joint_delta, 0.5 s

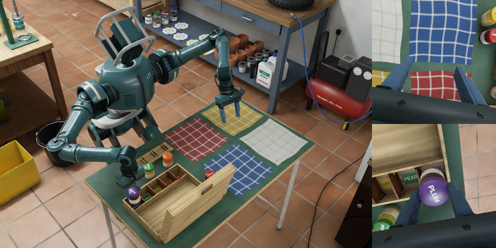R joints 86 58 -77 93 -92 100 -146, 486 -329 113, 0 0 -100, 1 -100 0, 45. L joints 132 44 -122 99 -73 70 -142, 523 217 223, 34 -6 -94, -18 -98 0, 70. Torso joints 265. Base. Camera 1367 -840 1333, -56 51 -65, 68 73 0

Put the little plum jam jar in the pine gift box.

R487505498502497485497490 B500500500
